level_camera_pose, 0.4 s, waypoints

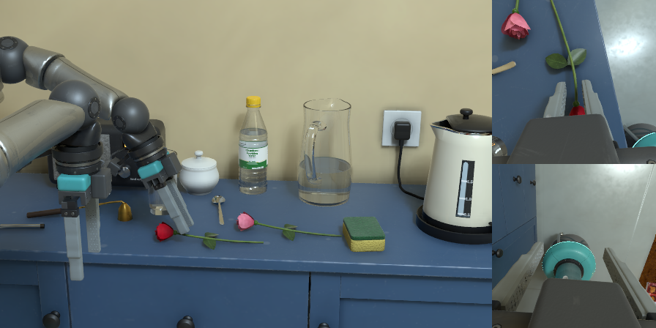R -233 492 1008, 0 100 0, -8 0 -100, 80. L -115 581 1334, 42 90 -9, -21 0 -98, 20. Camera 620, 0 33 95, 100 0 0
R442623502500600500492500400080 L471645583542590491479500402020

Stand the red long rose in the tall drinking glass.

L471650583542590492479500402014
